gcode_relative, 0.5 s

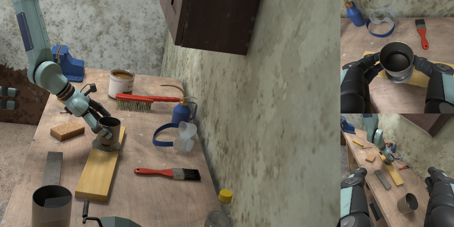R 511 -94 1184, 53 79 -31, 83 -39 41, 152, tips 0 -92 177, 15 90 178, -15 90 178. L 700 288 973, 70 30 -65, 40 -92 0, 68, tips 0 46 177, 15 -45 178, -15 -45 178. Camera 1064 -956 1672, -11 90 -43, 97 20 17

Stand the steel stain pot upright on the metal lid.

T2 G91 G1 X-1.1 Y-3.6 Z-20.4 A0.0 B0.0 C0.0 S52.8
